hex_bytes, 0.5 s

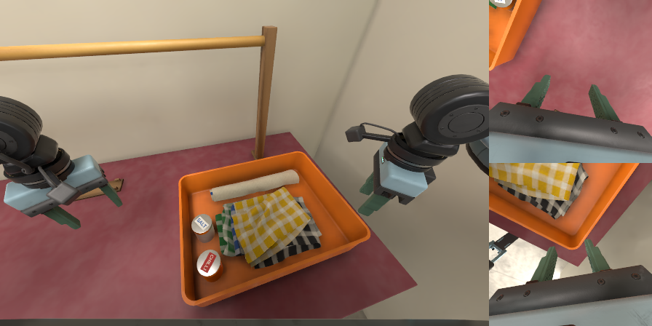R 267 308 198, -1 100 -1, 49 1 87, 50. L -325 327 180, -1 100 -1, -74 -2 -67, 69. Base. Head 0 45. Camera 1317, 0 70 71, 100 0 0

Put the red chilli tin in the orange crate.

done
